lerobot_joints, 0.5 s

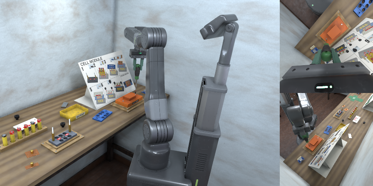R joints 61 29 62 0 89 3, 257 -492 1045, 0 0 -100, 90 44 0, 31. Torso joints 342. Base. Camera 15 1059 1587, 12 -90 -41, -98 -17 8
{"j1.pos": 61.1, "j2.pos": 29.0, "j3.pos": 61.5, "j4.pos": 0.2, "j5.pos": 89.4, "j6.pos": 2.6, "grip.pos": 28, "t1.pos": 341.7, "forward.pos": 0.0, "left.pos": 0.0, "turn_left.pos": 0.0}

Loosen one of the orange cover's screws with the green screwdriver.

{"j1.pos": 61.0, "j2.pos": 29.0, "j3.pos": 61.5, "j4.pos": 0.0, "j5.pos": 89.4, "j6.pos": 67.4, "grip.pos": 20, "t1.pos": 341.8, "forward.pos": -0.1, "left.pos": 0.0, "turn_left.pos": 0.0}
